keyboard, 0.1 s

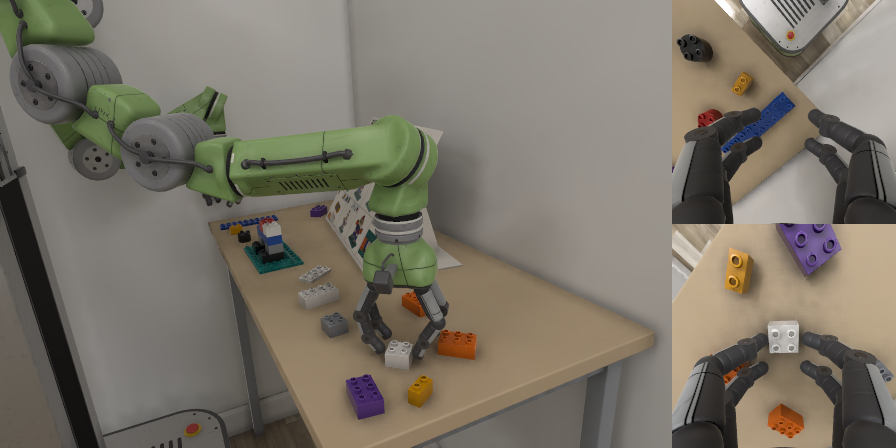R 64 341 526, 0 100 0, -94 0 34, 35, tips 18 -24 147, 18 27 146, -18 27 147, -18 -27 147. L -331 286 1173, -2 100 -3, -91 -1 41, 50, tips 19 33 146, 18 -33 146, -18 -33 146, -18 33 146. Base. Camera 363, -2 31 95, 100 8 0

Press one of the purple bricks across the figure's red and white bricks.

R> x20 thumb 0 2 0 index 0 -1 0 middle 0 -1 0 ring 0 1 0 L> d23 w5 k1
